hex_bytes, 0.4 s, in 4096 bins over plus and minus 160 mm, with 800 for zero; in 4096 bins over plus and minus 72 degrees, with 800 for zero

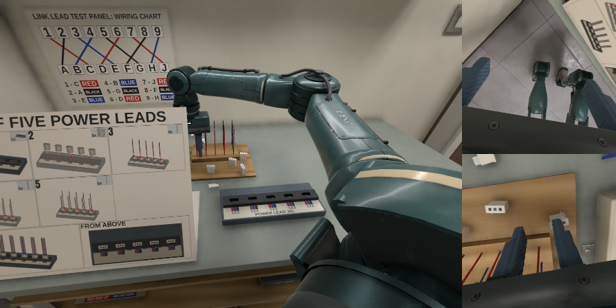R -114 339 486, 1 100 -6, -98 0 -18, 32. L -464 134 71, 0 100 0, 73 0 68, 110. Base. Head -43 35. Camera 404, 0 58 82, 100 0 0

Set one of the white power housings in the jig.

7CF9137EC7F77A87CDB60800800800800800800000800800800800800
